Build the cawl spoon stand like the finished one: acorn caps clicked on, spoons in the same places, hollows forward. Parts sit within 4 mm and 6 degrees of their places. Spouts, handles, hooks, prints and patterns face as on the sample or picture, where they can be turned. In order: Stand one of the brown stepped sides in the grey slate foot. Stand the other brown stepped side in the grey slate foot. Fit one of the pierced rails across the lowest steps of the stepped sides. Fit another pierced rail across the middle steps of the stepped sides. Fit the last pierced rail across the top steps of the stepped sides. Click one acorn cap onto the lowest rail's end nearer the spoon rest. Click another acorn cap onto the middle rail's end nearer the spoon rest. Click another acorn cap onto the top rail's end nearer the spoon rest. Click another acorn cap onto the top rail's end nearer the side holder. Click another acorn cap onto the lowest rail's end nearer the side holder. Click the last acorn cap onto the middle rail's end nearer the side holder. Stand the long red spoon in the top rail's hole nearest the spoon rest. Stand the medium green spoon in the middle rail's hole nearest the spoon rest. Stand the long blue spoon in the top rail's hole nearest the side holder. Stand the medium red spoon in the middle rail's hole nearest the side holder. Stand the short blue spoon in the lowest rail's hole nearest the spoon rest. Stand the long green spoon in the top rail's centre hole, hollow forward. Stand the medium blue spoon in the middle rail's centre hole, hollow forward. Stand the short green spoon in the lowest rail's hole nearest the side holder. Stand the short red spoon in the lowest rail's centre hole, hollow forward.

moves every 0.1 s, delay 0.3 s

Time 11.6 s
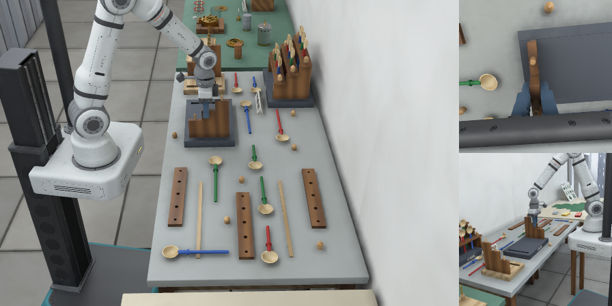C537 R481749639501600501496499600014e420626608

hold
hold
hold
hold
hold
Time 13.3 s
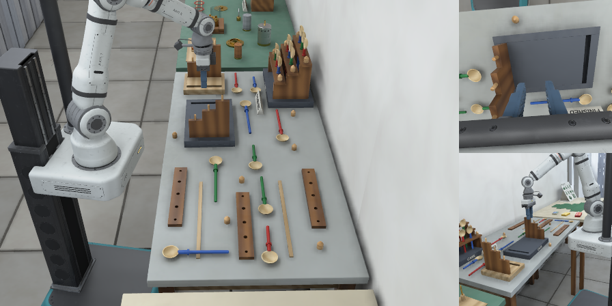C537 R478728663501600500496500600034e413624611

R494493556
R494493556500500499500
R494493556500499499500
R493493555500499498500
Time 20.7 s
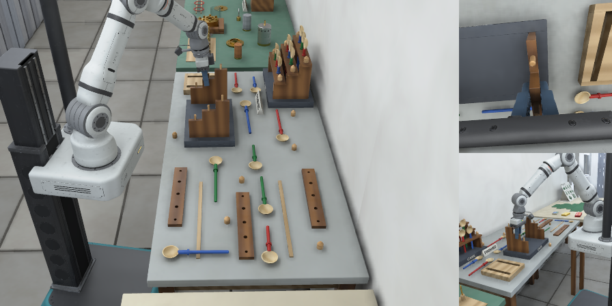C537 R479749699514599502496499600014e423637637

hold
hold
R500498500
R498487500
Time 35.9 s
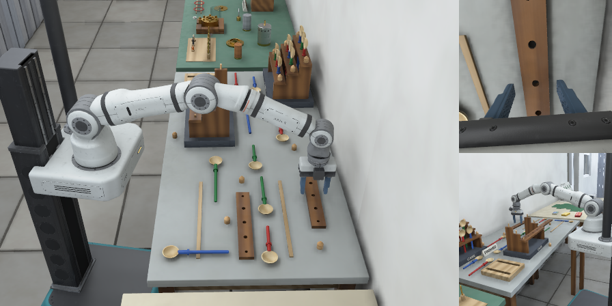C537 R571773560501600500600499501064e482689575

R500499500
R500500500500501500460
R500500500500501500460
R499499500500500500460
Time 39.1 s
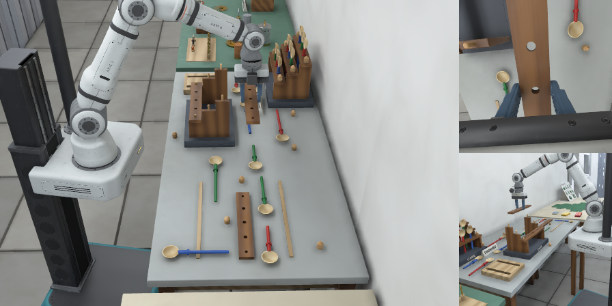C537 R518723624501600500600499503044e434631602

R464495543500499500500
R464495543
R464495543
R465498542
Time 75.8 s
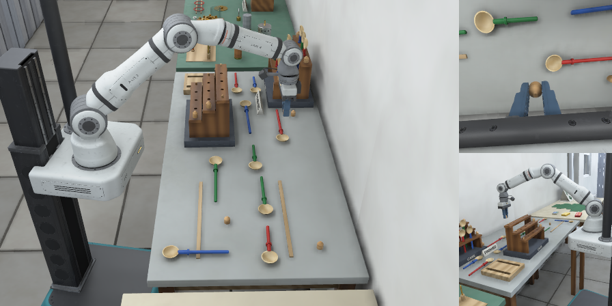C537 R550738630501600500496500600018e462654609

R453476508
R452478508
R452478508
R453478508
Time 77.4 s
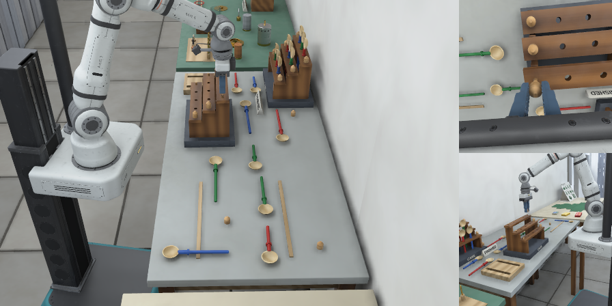C537 R495722639501600500496500600018e418625605

R501500500
hold
hold
hold
R499505500
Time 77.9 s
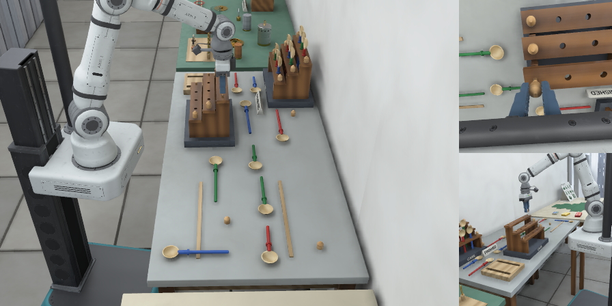C537 R496722639501600500496500600018e418625605

R499511500
R499512500
R500510500
R500509500
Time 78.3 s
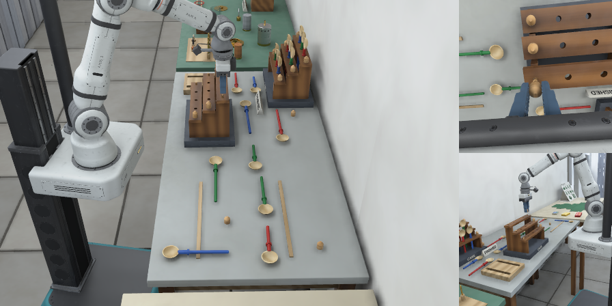C537 R496724639501600500496500600018e419625605

R500509500
R500507500
R500506500
hold
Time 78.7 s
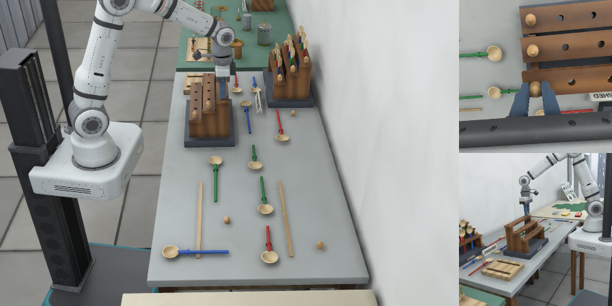C537 R496728639501600500496500600018e420626606

R501504500
R501499500
R501494500
R500493500
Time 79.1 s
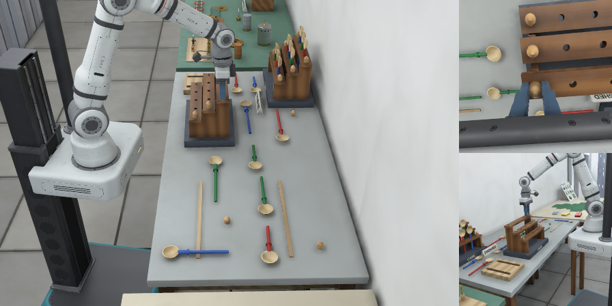C537 R496729639501600501496499600018e420626606

hold
hold
hold
R500501500
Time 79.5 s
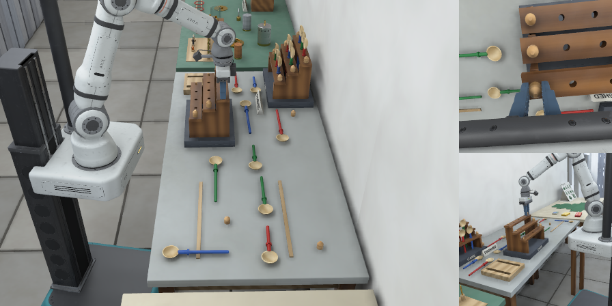C537 R496728639501600500496500600018e420626606

R500504500
hold
R500500500500500500511
hold
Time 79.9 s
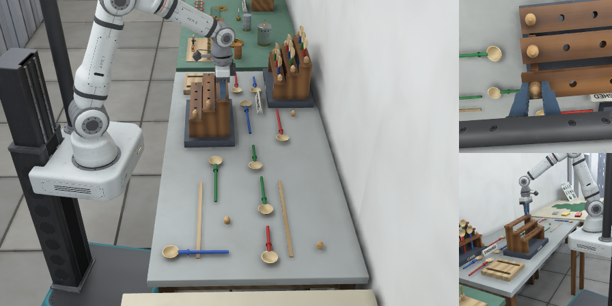C537 R496729639501600500496500600018e420626606

hold
hold
R500498500
R500487499
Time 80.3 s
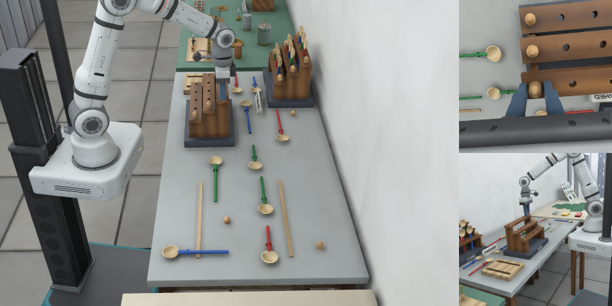C537 R496729639501600500496500600029e420626606

R502476501500499500500
R514473509500496498500
R527477518500493497500
R539489526501492496500
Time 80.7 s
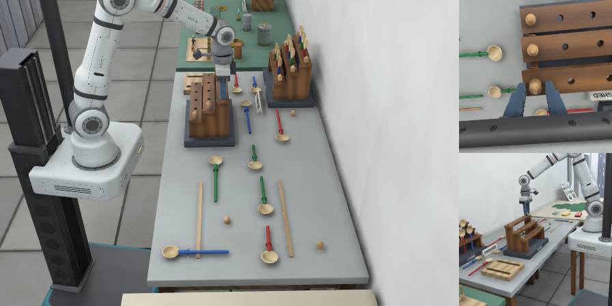C537 R496724639501600500495500600029e419625605

R545501529501492496509
R547508530501491496500
R546513531501491495500
R545517530501492495500
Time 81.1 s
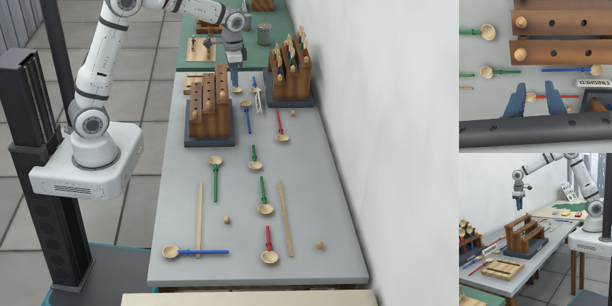C537 R509718647505600501486499599029e424627608

R544521529501492495500
R543526529501491495500
R540530528502491495500
R537534526502492495500
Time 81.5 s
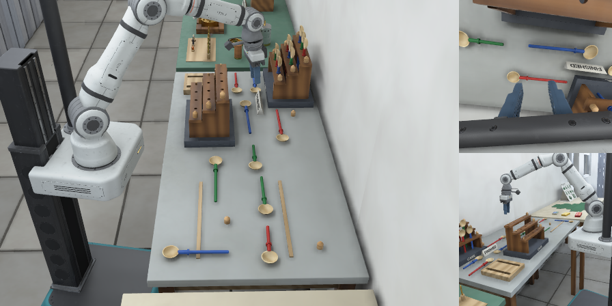C537 R528723660511599503474500597038e440637617

R536536524502492496500
R535538523502491496500
R534540523503491495500
R533540523503492495500
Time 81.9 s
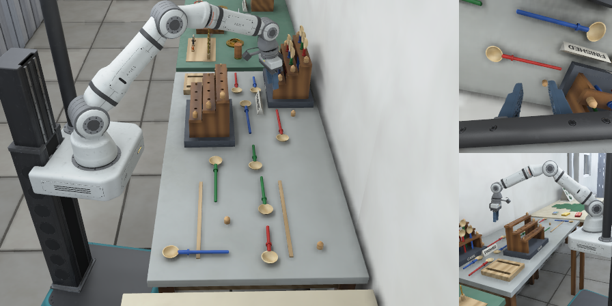C537 R547738673517598507460500592038e457656627

R531539522502492496500
R523535516502494497500
R513529508501496498500
R505515502
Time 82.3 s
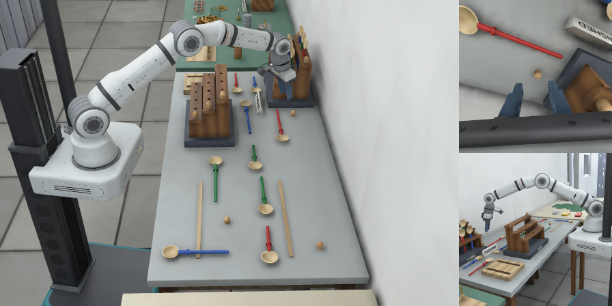C537 R561755682521597512449500586038e468676633

R501505501
hold
hold
hold
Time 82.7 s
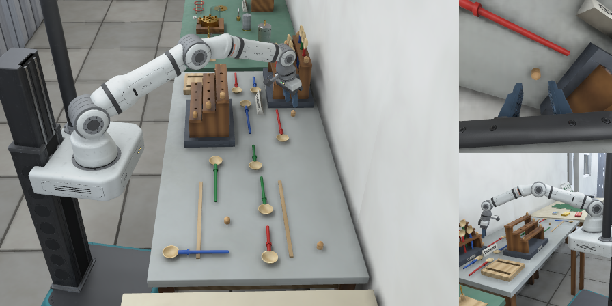C537 R564763685522597514446500584038e471684635

hold
hold
R499500500
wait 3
R502509501
R504519502
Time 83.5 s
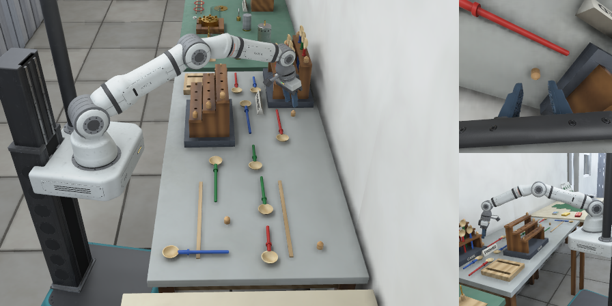C537 R564763685522596514446500584038e471683635

R506527503
R506526504
R505522503
R504517503
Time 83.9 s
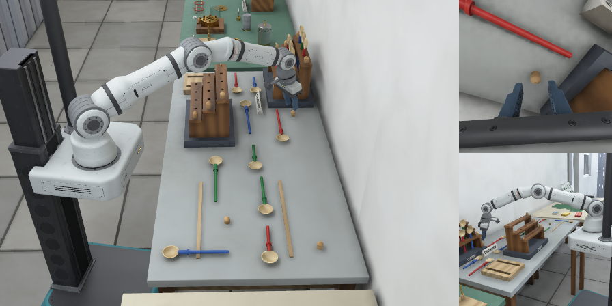C537 R565768685522597514446500584038e472687635

R502509501
hold
hold
R499500500501500500462
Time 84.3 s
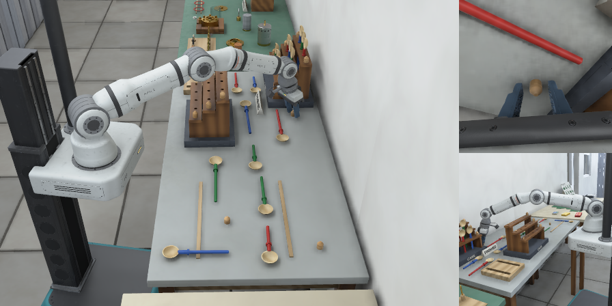C537 R567777687522597514446500584038e474696637

hold
hold
R500499500
hold
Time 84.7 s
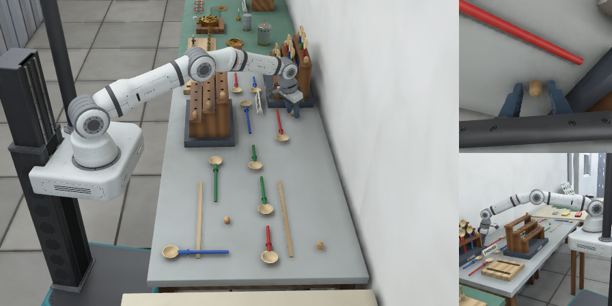C537 R567777687522596515446500584038e474696637

hold
R500498500
R500487500
R499473500
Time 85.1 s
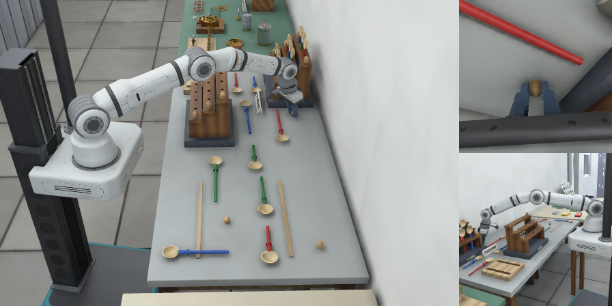C537 R567777687522596515446499584018e474696636

R497458500500501500500
R495449501
R490445502499501500500
R484446503499501500500
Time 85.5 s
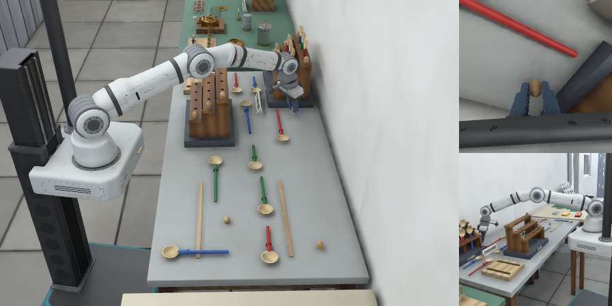C537 R567767687522596515447499585018e473690636

R477449504500502500500
R471452504
R465456506500501500500
R461460507
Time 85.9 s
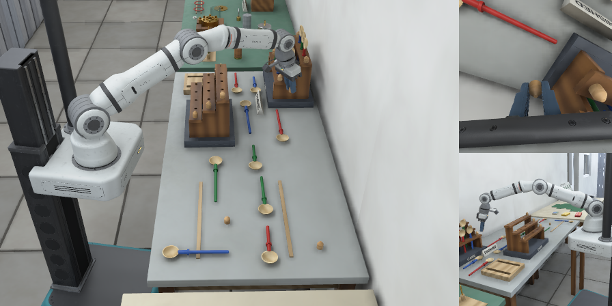C537 R562747688523596514448500585018e469679635

R456466508500501501500
R452471508500502501500
R450476508
R449479508
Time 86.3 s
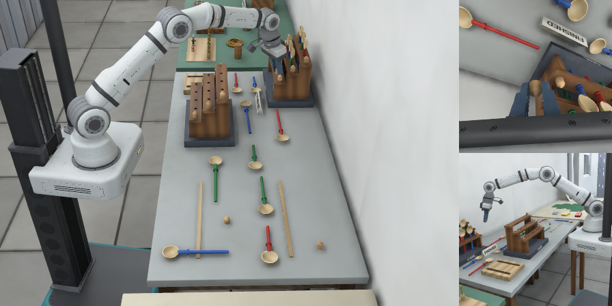C537 R546728690524596514449500586018e456660634

R448481509500501500500
R447482509
R448481509500501501500
R449484508500502501500
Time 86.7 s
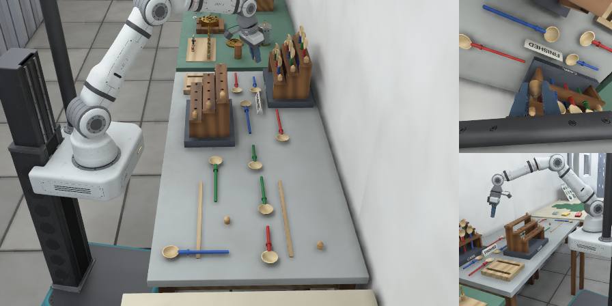C537 R525718694523596514451500587018e441644631

R452498508
R458513507
R474523505500501501500
R491525502
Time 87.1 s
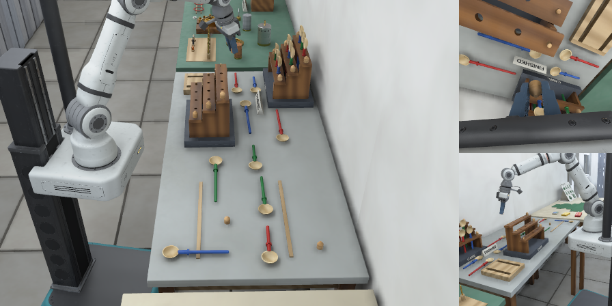C537 R500712698524596513453499588018e423632627

R499517500
hold
hold
hold
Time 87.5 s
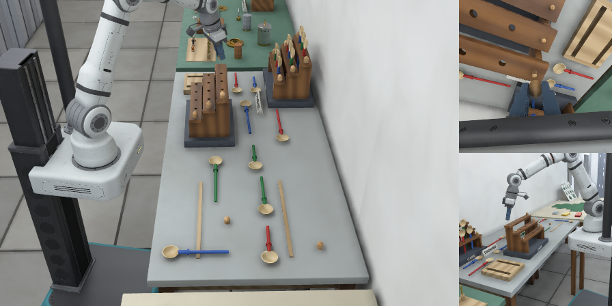C537 R493721700523596513454499589018e421632627

hold
hold
R500506500
R500512500
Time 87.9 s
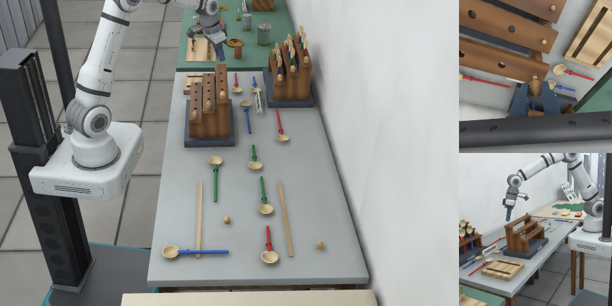C537 R493721700523596513454499589018e421632628

R500513500
R500510499
R500509500
R501509500
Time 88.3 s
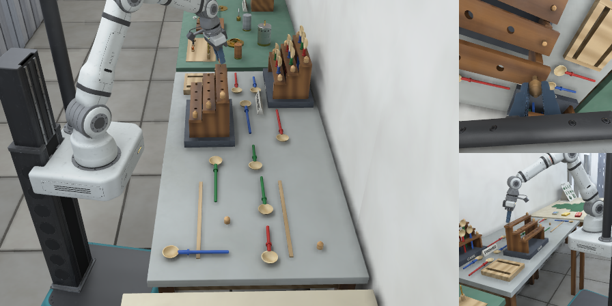C537 R493725700523596513454499589018e421632628

R501507500
R500506500
R501507500499500500500
R501505500
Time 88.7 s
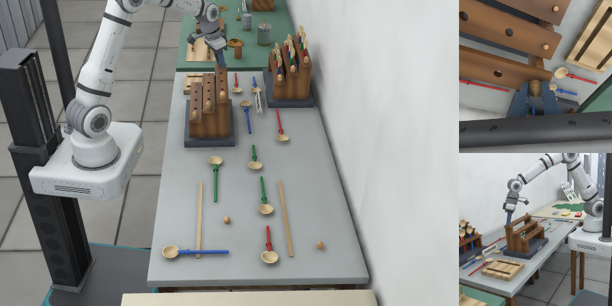C537 R493728700523596513454499589018e422633629

R501500500
R500495500
R500494500
hold
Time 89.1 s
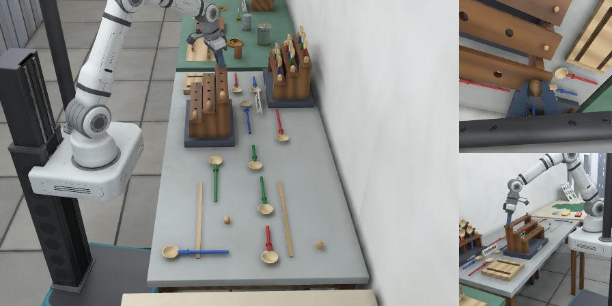C537 R493728700524596513454500589018e422633630

hold
hold
R500501500
R500503500
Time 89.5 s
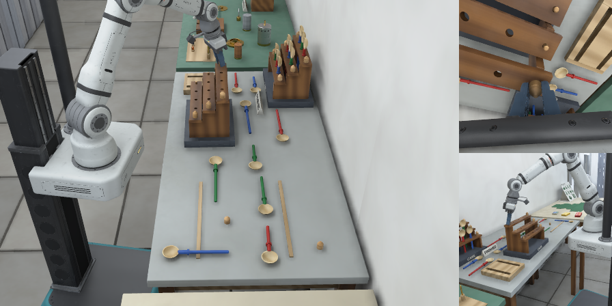C537 R493727700523596513454500589018e422633629

hold
R500500500500500500511
hold
hold
hold
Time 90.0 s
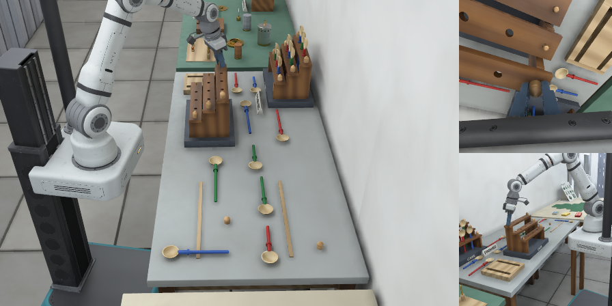C537 R493728700523596513454500589018e422633629

hold
hold
R500498499
R497488498
